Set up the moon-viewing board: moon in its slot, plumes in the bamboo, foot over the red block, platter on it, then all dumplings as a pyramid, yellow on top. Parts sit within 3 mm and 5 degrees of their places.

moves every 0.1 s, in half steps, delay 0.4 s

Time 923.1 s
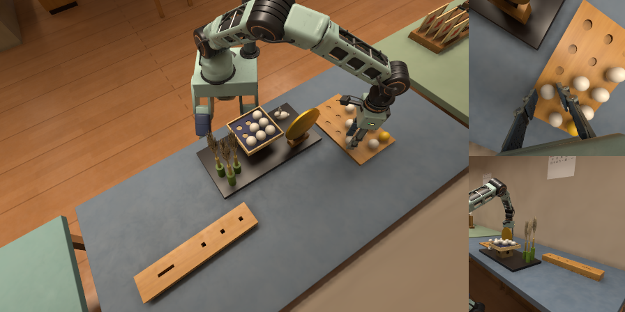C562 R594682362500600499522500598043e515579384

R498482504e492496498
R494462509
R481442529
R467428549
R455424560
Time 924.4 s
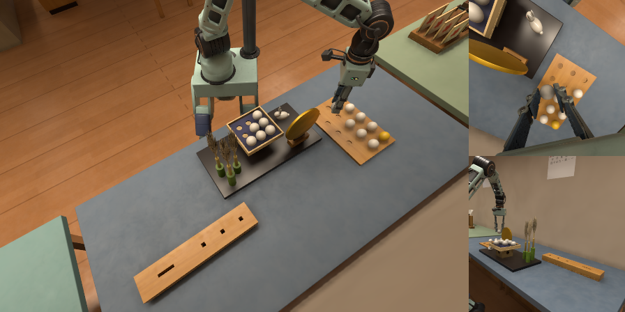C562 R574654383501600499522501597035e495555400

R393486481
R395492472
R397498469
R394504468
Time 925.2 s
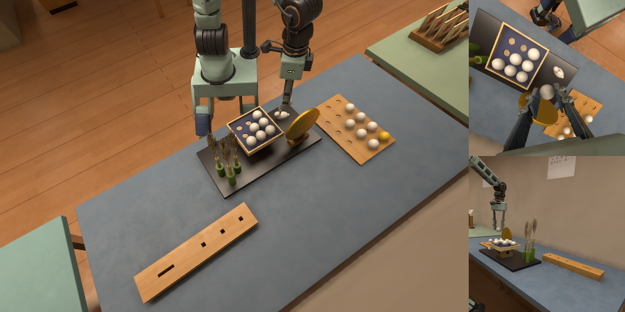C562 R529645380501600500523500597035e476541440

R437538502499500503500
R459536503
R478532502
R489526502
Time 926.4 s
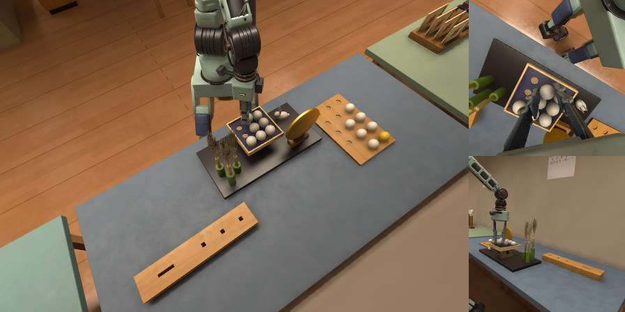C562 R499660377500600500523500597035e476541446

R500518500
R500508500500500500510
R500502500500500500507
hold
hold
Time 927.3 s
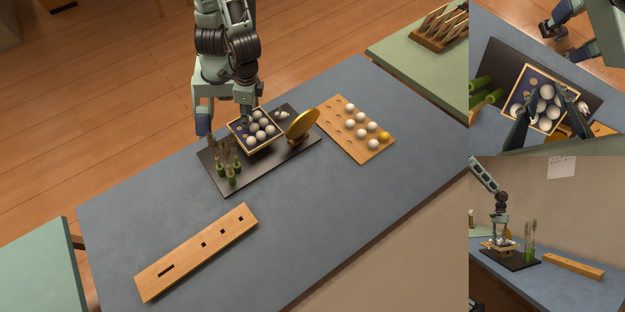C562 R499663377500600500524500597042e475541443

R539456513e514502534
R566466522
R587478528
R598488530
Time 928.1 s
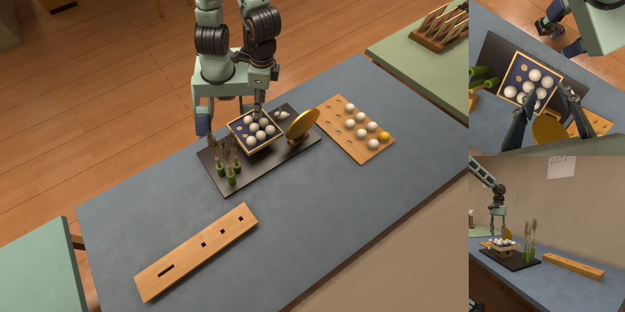C562 R513652382500600500524500597052e478541451

R603510520e513514397
R602512515499498498500e530522398
R605516511
R602520499
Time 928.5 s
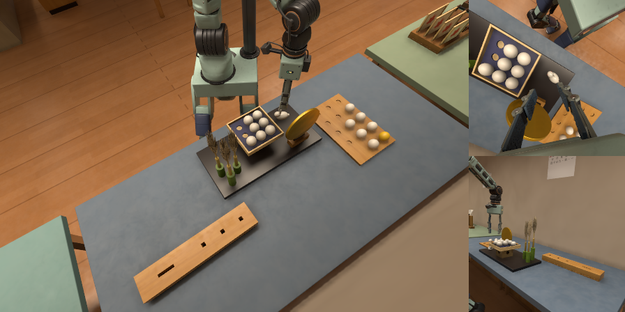C562 R535652388499600500523500597052e477541438

R601524488
R598530478
R593534471
R589540469
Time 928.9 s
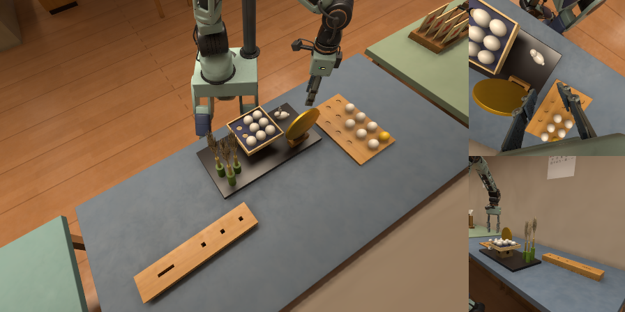C562 R558654392499600500522500598052e483546415

R584542468
R568540473
R550536478
R532532484
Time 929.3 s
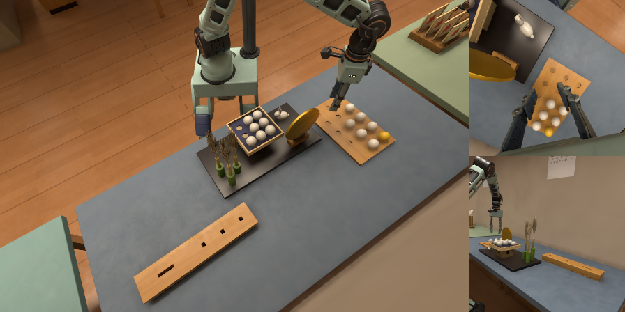C562 R580660388499600501522500598052e500557399

R518528491
R508522495
R503514498
R500508500
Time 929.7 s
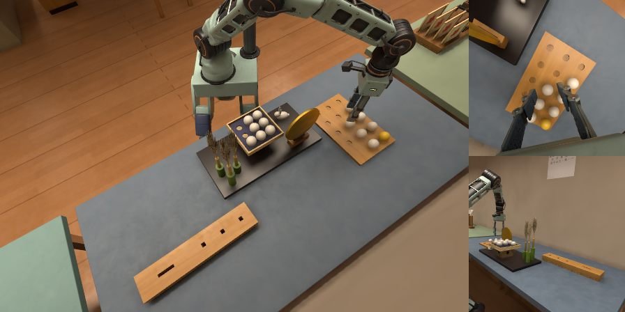C562 R595669383499600501522500598052e514570393

hold
hold
R499500498
hold
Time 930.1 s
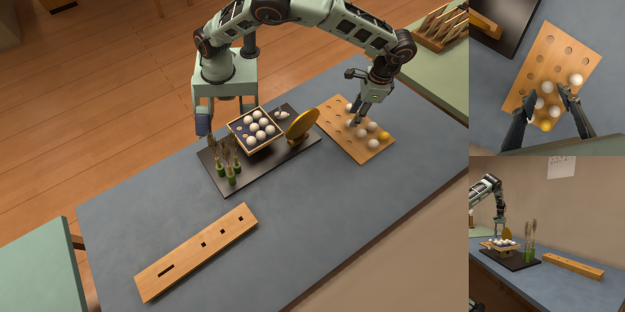C562 R598674381500600500522500598052e517573391

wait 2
R499516503
R499530503499498498500
R500534500
R500526500
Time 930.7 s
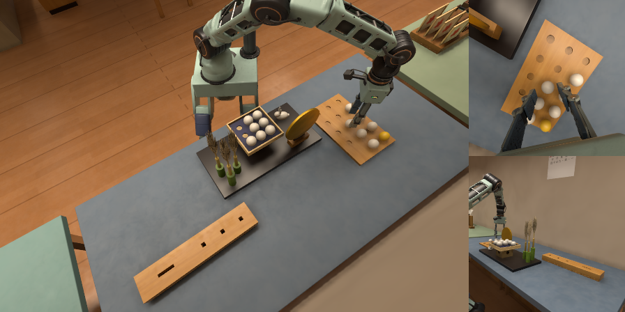C562 R598675381500600500522500598052e517573391

R500516500
R500508500
hold
hold
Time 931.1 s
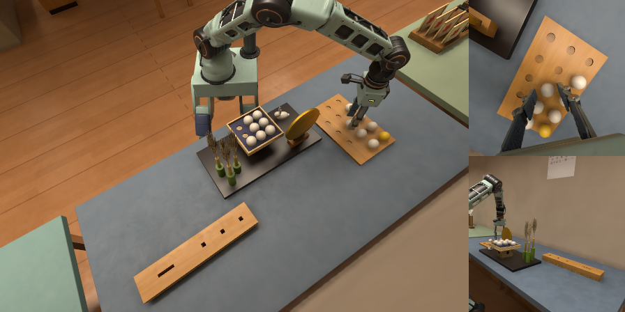C562 R598680381501600500521500598052e517574391

R500500500500500500479
hold
hold
hold
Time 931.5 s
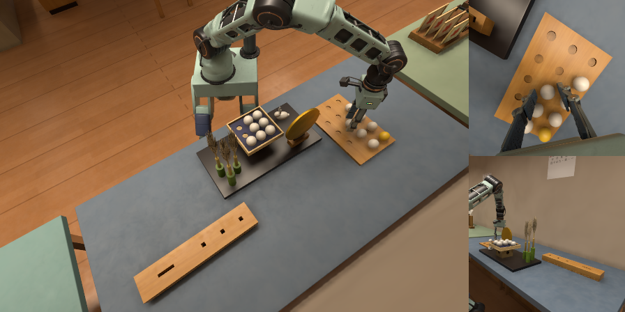C562 R598682381501600500521500598052e518575390

hold
hold
R500496500500500500495
R498482501
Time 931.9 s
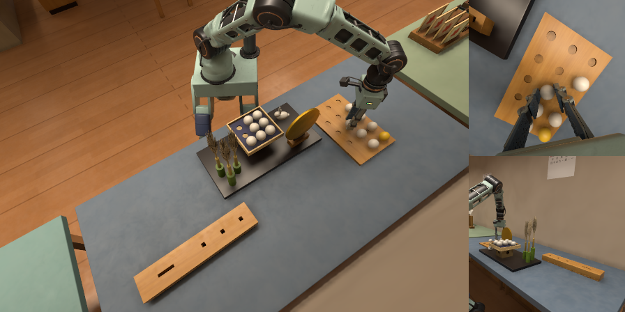C562 R598682381501600500521500598035e518575390

R490462504
R464442511e459460510
R438430518
R421428522501502502500
R414432522
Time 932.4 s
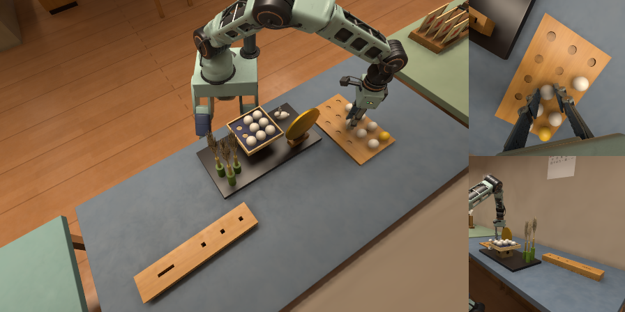C562 R598681381501600500521500598035e518574391

R409436518
R409438513
R407440507
R407446500
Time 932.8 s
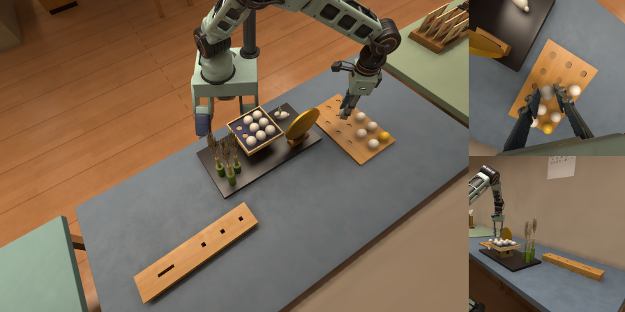C562 R586667385501600499522500598035e505562395

R406464487
R404482476
R403492467501502502500
R400492462501502502500
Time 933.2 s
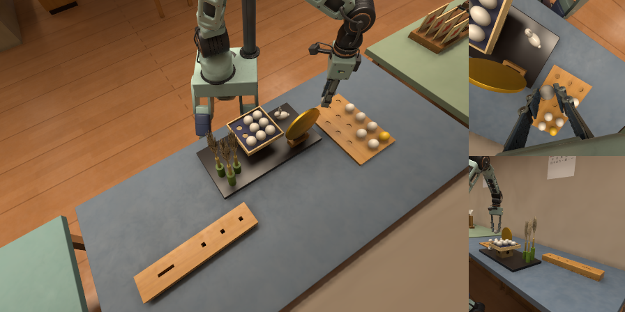C562 R566653388501600499522501598035e487549409

R396492460
R395494458
R398498459
R398500459
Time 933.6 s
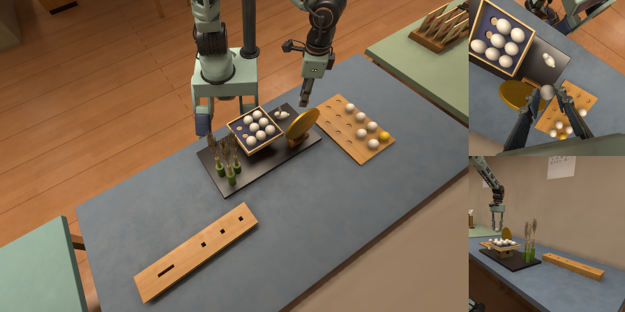C562 R545648383501600500522500597035e477542426

R396508460
R401516461501502502500
R419528466
R439538475
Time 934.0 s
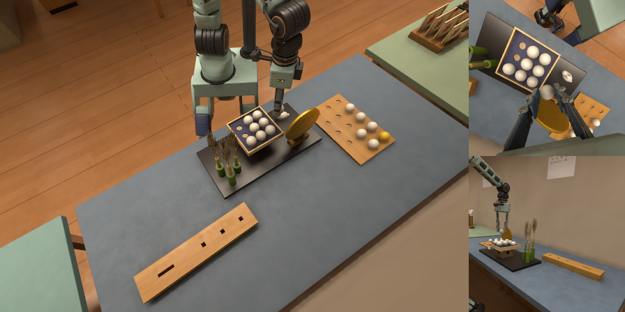C562 R522647374501600500523500597035e476541439

R463542486
R481538493
R493528497
R500516500
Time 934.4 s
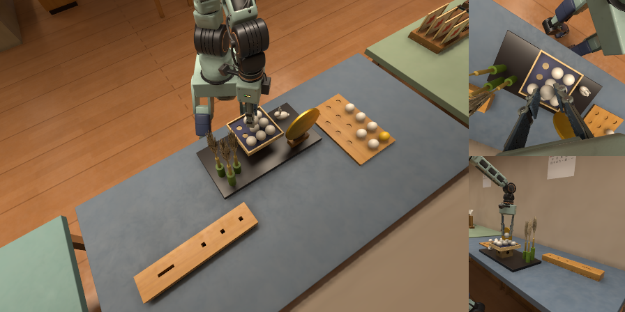C562 R501650365501600501524499597035e474541439

R500508500
R500504500
R500502500
hold
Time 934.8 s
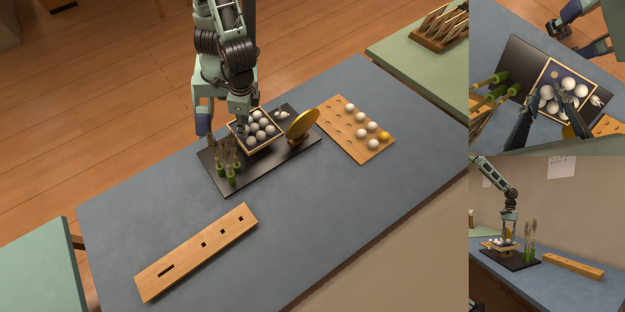C562 R496658363500600501524499597035e472541433

hold
R500510500
R500520500
R500518500
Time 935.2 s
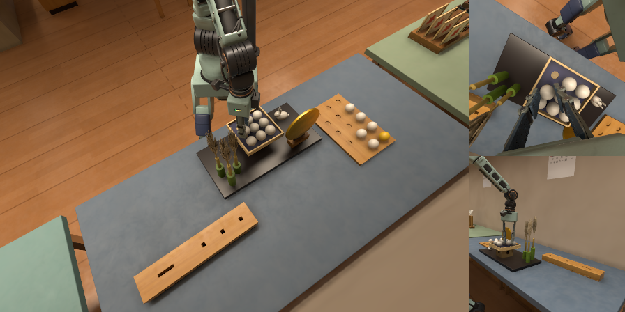C562 R496660363500600500524500597035e472541432

R500510500500500500510
R500504500498500501507
R500500500
hold
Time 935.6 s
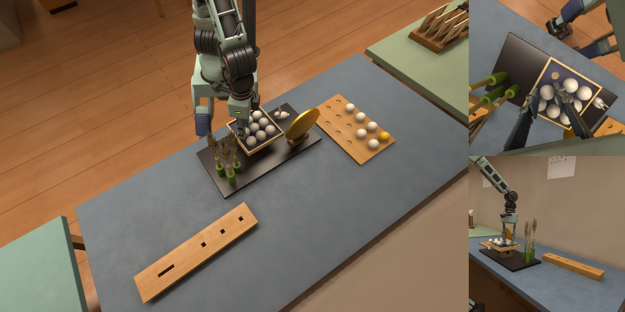C562 R496662363500600501524499597035e471541430

R500496500
R500482500
R503464501499500498510
R521456508
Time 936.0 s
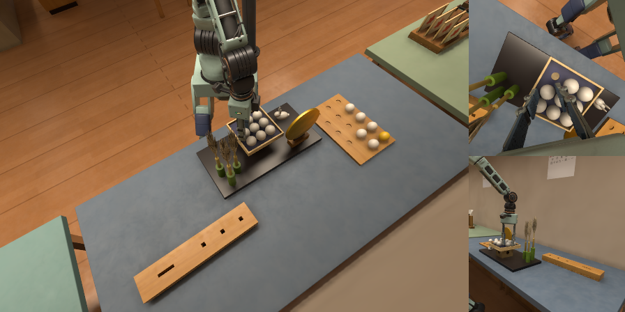C562 R496663363499600500524500597042e471541430

R544456517
R575470528
R594486535503498501500
R602498537
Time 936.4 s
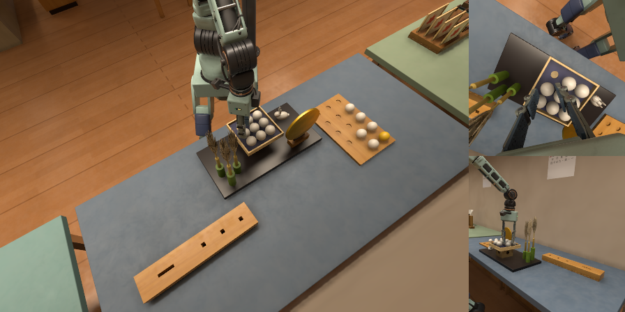C562 R497658363500600499524501597044e472541433

R604504536
R605508542
R601510547499500498500
R596514553e508508450
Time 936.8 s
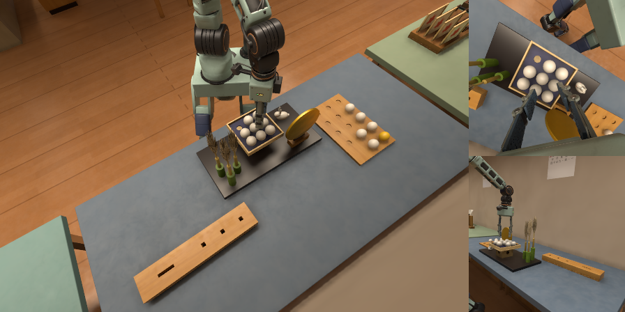C562 R514652370500600500523500597052e475541437

R592518558e513512442
R592520555e527518438
R597522552501498497500
R601522542
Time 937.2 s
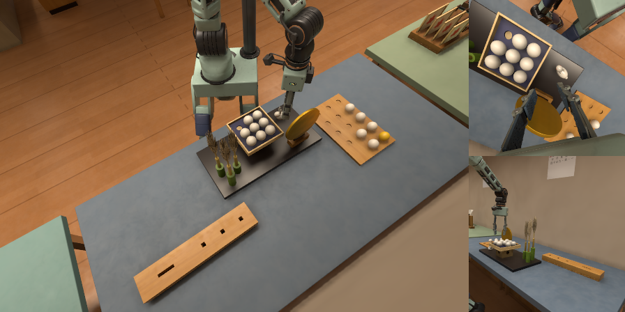C562 R536654380499600500523500597052e476542429

R603522534
R605524528500500500500
R606524520
R606524518
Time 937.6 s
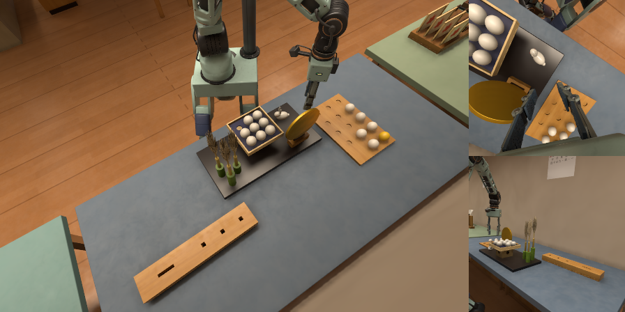C562 R557659392500600500522500598052e482546415

R602526515
R589528512
R574530508
R552528503
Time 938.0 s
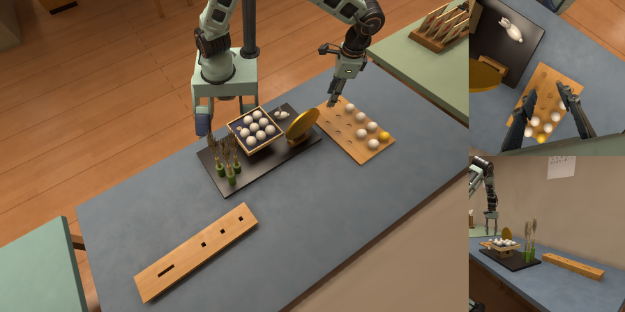C562 R581664398499600500522500598052e500555403

R532526501
R513520499
R504514500
R500508500
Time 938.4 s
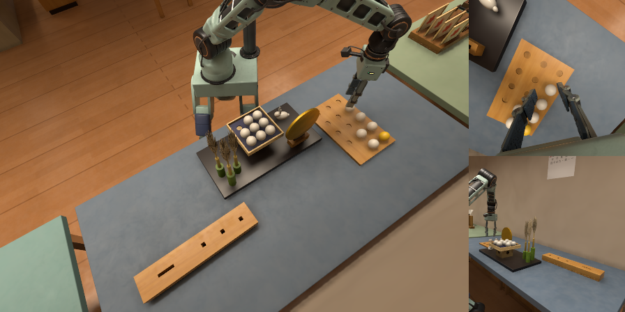C562 R599670401499600500522500598052e517567399

R500504500
R499502498
hold
hold
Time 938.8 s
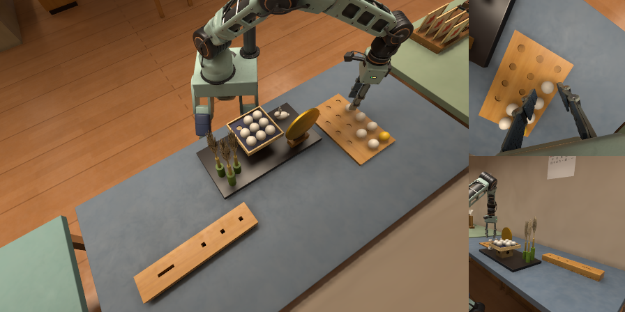C562 R602674401499600500522500598052e521571399

hold
R500514500
R498530501499498498500
R498534501
R500528500
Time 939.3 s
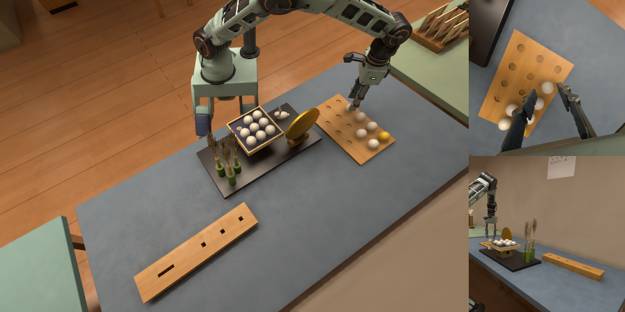C562 R602675401500600500522500598052e521571398

R503518501
R501510502e502508492
hold
hold
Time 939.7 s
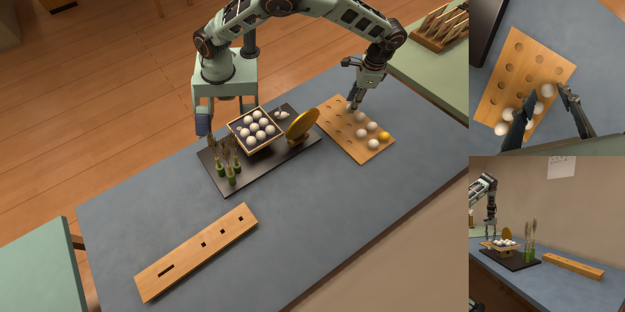C562 R602680401500600500521500598052e522572398

hold
R499500498500502500479
hold
R500500500500500500500
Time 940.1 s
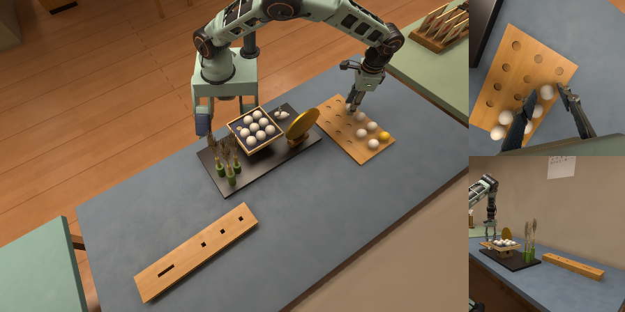C562 R602683401500600500521500598052e523574397

hold
hold
hold
R497490499500500500495
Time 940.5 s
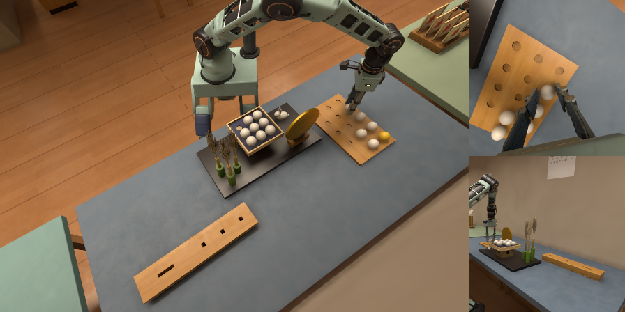C562 R602683401501600500522500598036e523574397

R494474499
R475460495
R444452486
R416450480
R402456477
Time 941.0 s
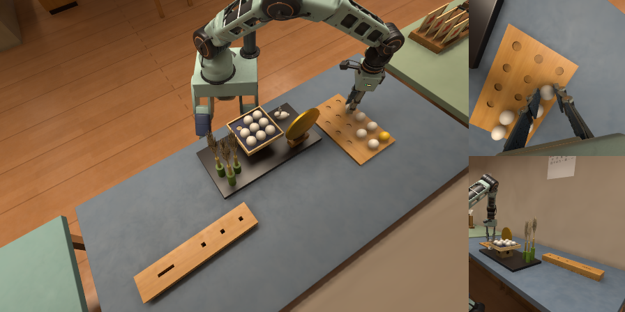C562 R602682401500600500522500598035e522573397

R397464476
R394468475
R394470475
R392472476
